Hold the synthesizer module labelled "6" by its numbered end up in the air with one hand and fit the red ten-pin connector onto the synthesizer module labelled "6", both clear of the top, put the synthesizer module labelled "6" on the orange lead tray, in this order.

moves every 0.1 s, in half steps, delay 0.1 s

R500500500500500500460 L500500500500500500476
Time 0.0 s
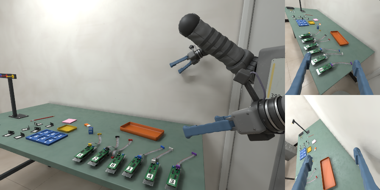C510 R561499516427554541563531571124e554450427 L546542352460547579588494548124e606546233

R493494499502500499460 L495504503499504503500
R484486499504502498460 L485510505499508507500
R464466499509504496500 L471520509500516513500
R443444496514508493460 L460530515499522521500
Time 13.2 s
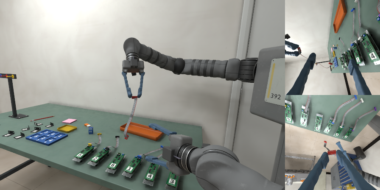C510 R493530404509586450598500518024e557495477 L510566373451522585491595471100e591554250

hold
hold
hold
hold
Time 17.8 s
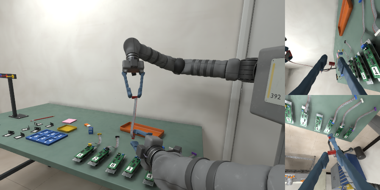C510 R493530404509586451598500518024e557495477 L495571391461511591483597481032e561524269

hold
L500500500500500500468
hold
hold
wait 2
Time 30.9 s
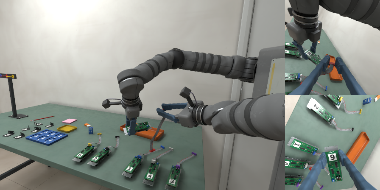C510 R489568405498587549471453583032e541486435 L521541396441515579567455559016e558502266

R529466528520540510500 L499496503511484468500
R528466526520542510500 L498496501511484468500
R529466528521542512500 L496496502510484466500
R528466526520542510500 L494500505511486468500
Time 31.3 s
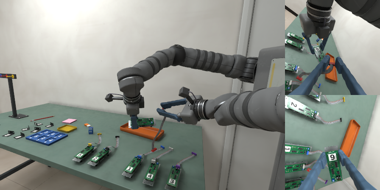C510 R494563410505581558495442581032e541482432 L521541396437522574551440561016e557502268

R528466526520540510500 L491504513509488473500
R528466526520542510500 L488514526507492481500e488502530
R528468526520540510500 L483520535
R524470522518536509500 L485520534
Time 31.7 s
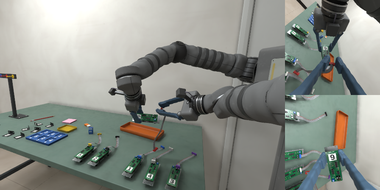C510 R499557414515574565518433572032e542479429 L519542398436528571536429561016e556502271

R519476517514528506500 L488518526
R511486510509518505500 L494510516
R507494505
hold
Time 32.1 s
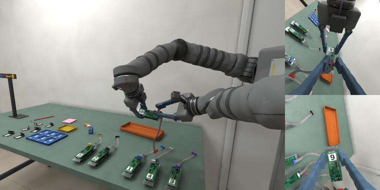C510 R502553418524569568534428561032e542477428 L517545403436529571534428561016e554504276

L500500500
hold
hold
hold
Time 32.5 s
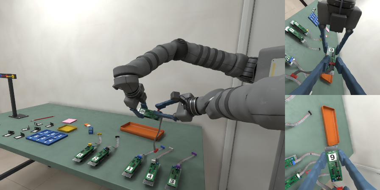C510 R503552418524569568535428560032e542477428 L517545403436529571534428561016e554504276

hold
hold
hold
hold
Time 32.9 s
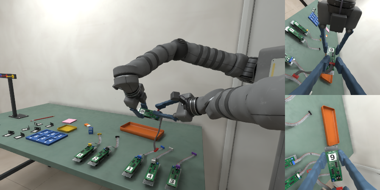C510 R503552418524569568535428560032e542477428 L517545403436529571534428561016e554504276

hold
hold
hold
hold
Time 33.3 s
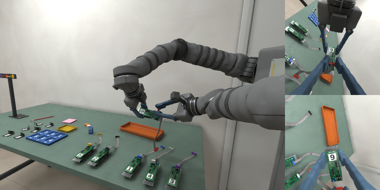C510 R503552418524569568535428560032e542477428 L517545403436529571534428561016e554504276

hold
hold
hold
hold
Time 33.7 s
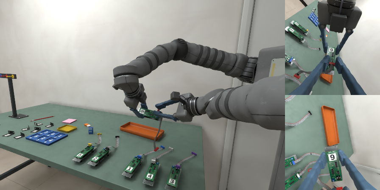C510 R503552418524569568535428560032e542477428 L517545403436529571534428561016e554504276

L500504504501498502500
L501508511504498503500
L501510515505496502500
L499510516507496501500
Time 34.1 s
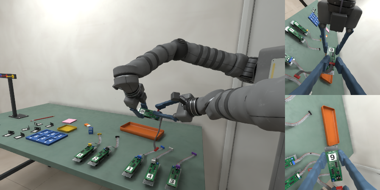C510 R503552418524569568535428560032e542477428 L517545404435528571534428560016e554505277

L499510512
L501508511503500501500
hold
L503502505
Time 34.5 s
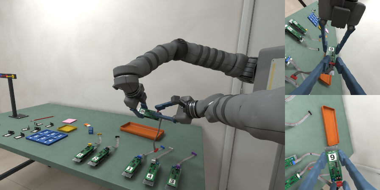C510 R503552418524569568535428560032e542477428 L517547406434526570534426559016e554510279

L501502502
L500504500
hold
hold
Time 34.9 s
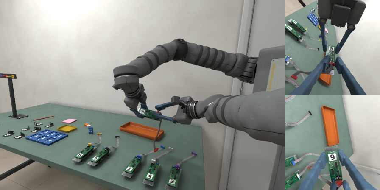C510 R503553418524569568535428560032e542477428 L517547407434526571534426559016e554511280

L502500499
L503498501
L502498504
L500498504
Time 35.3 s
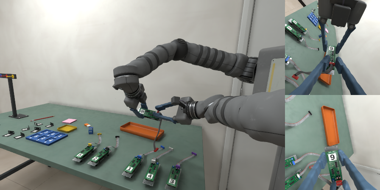C510 R503553418524569568535428560032e542477428 L517548407434526571534426559016e554511280

L498500501
L497502499
L500504500
L501504502
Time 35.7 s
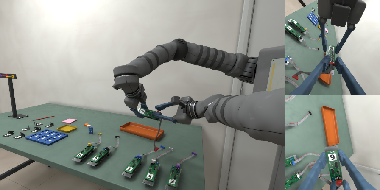C510 R503552418524569568535428560032e542477428 L517547407434526571534426559016e554511280

L502504504
L503504505
hold
hold
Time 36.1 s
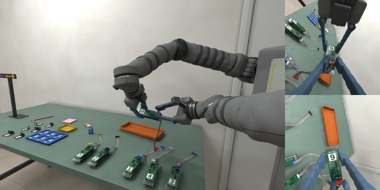C510 R503553418524569568535428560032e542477428 L518548407434526571534426559016e554511280

hold
hold
L499498498
L497496495
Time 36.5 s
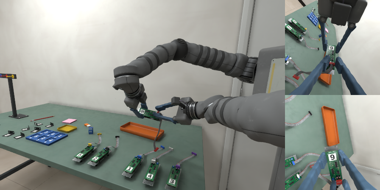C510 R503553418524569568535428560032e542477428 L518548408434526571534426559016e554511280

L497492493
L496492491
L497492495
hold
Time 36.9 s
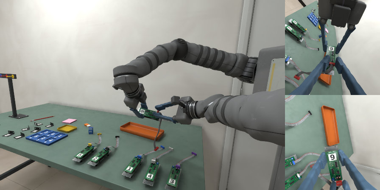C510 R503552418525569568535428560032e542477428 L517547406434526571534426559016e554511279

hold
hold
hold
L502502499501498502500
L502502499501496502500
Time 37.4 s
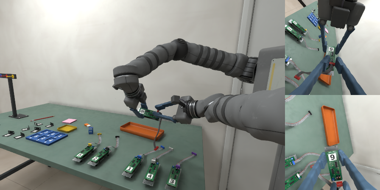C510 R503552418524569568535428560032e542477428 L517547406434526571534426559016e554510279

L503502501502494504500
L501502502502494504500
L502504504
L502504504
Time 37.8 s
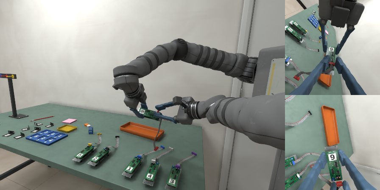C510 R503552418524569568535428560032e542477428 L517547406432524569533426559016e554513280

L502502504
L502502504
L501504502
L499506498
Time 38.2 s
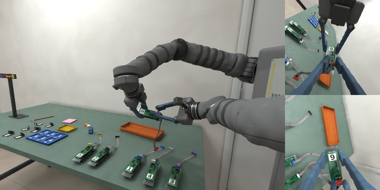C510 R503552418524569568535428560032e542477428 L518547407431524568533427559016e554514281

hold
L501504497
L503500501
L504498503
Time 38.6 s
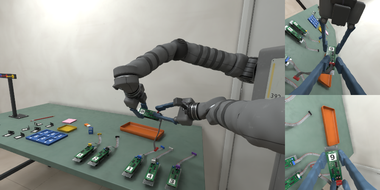C510 R503553418524569568535428560032e542477428 L518548407431523569534426559016e554514281

L502498504
L500498504
L498502501
L497504499
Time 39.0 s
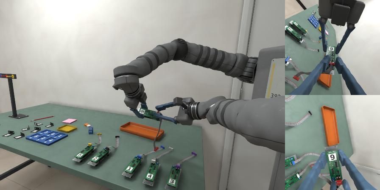C510 R503553418524569568535428560032e542477428 L518548407431524568533427559016e554514281

L500504500
hold
L502504504
L503504505
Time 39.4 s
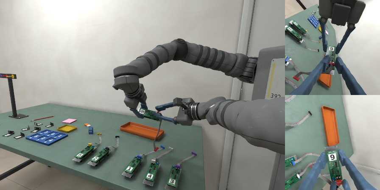C510 R503553418524569568535428560032e542477428 L518548407431523569534426559016e554514281

hold
hold
L501502502
hold
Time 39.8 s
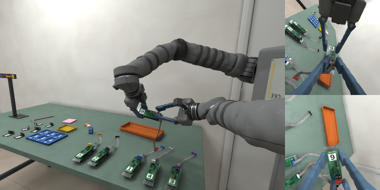C510 R503553418524569568535428560033e542477428 L518548408431524568533427559016e554515282

hold
L501502502501498502500e500500504
hold
L501502502501496502500
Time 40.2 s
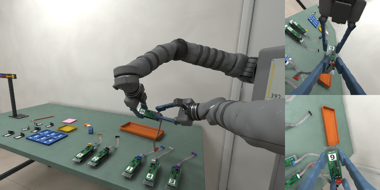C510 R503553418524569568535428560033e542477428 L518549408431523568534427559016e554515282

hold
hold
hold
L500500500
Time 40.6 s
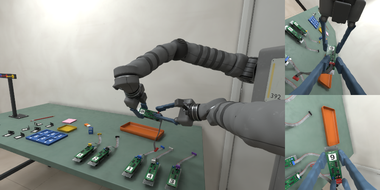C510 R503553418524569568535428560033e542477428 L518549408430522567533427559016e554516283

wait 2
L500500500500500500540
L500500500500500500540
L500500500500500500540
L500500500500500500540
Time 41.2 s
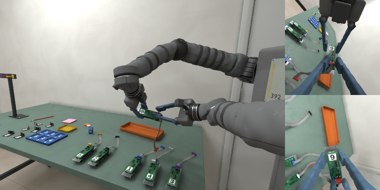C510 R503553418524569568535428560033e542477428 L518549408430522567533427559016e554516283

L500500500500500500540
L500500500500500500535
hold
hold
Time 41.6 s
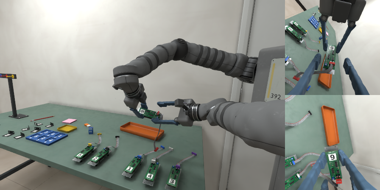C510 R503552418524569568535428560033e542477428 L518549408430522567533427559070e554516283

L500500500497500504500
L502500499493498508500
L504502500484498517500
L507504501475496523500
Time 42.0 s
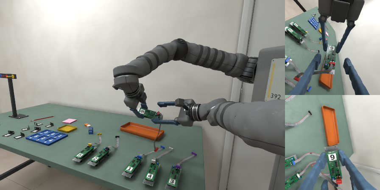C510 R503552418524569568535428560033e542477428 L518549408429522567535429561070e554516283

L507506501469494528500
L508506503467494529500
L507506501466494530500
L505506502466494532500
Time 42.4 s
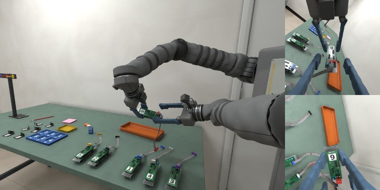C510 R503552418524569568535428560033e542477428 L520550408423521561543447573070e553514289

L505506502466492532500
L505506502466492532500e497498548
L505506502466492532500
L504504503466492532500
